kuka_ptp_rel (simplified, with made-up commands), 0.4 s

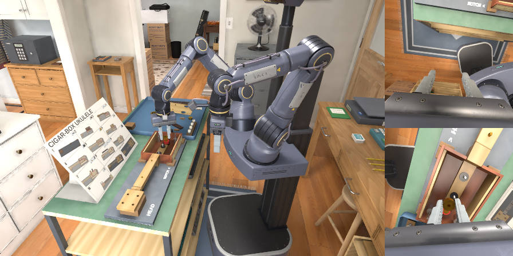R joints -15 48 16 85 -33 63 -53, 480 -3 953, 0 0 -100, 99 16 0, 26. L joints 35 -11 26 108 -16 79 -24, 301 330 1116, 0 0 -100, -30 -96 0, 58. Torso joints 521. Base. Camera 479 1031 1606, -11 -85 -51, -99 14 -2

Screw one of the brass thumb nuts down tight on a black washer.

R: PTP_REL {A1 -2.90, A2 8.97, A3 1.50, A4 -11.80, A5 -1.76, A6 3.97, A7 -7.82}
R: GRIP(0.0)
L: PTP_REL {A1 -0.04, A2 -0.12, A3 0.04, A4 0.07, A5 0.03, A6 0.03, A7 0.06}
